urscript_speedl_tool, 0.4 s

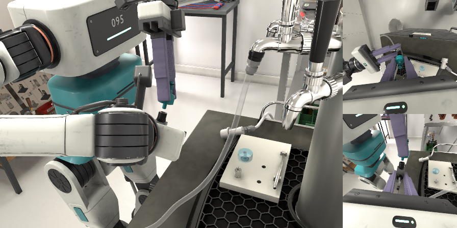R -55 360 493, 7 59 80, 94 23 -26, 26. L -29 288 526, 1 89 -46, 25 44 86, 31. Base. Camera 1417, -4 54 84, 100 7 0

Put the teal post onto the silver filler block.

speedl(in_tool([0.000, 0.000, 0.000, 0.00, 0.00, 0.00]), a=5) # right
rq_move(255) # right
speedl(in_tool([0.003, 0.001, 0.013, 0.00, 0.00, 0.00]), a=5) # left
rq_move(214) # left
set_base([0.000, 0.000, 0.000])
